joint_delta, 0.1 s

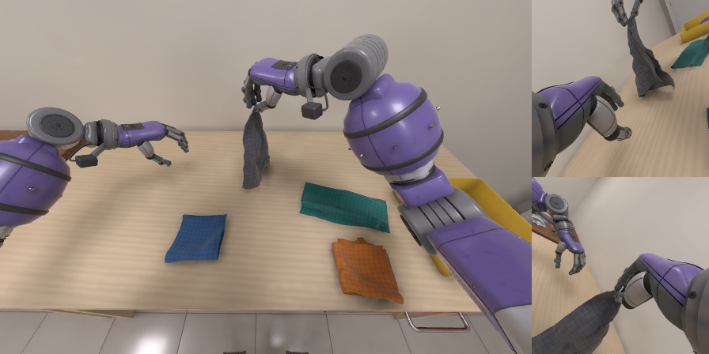R joints 81 22 -33 109 54 -65 -2, 571 27 1095, 40 36 -85, 46 72 52, 0, tips 16 43 122, 21 58 124, 4 57 125, -12 55 122. L joints 56 54 -15 96 90 -61 -36, 558 260 956, 23 -26 -94, -63 70 -34, 45, tips 15 -17 124, 21 -77 125, 4 -77 125, -13 -78 122. Torso joints 413. Base. Head 0 48. Camera 172 0 1291, 67 0 -74, 0 -100 0

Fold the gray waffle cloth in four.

R504503525545473483563500t500502499i500499499m500500500r500500500 L500500500500500500500499t500499500i500500500m500500500r500500500
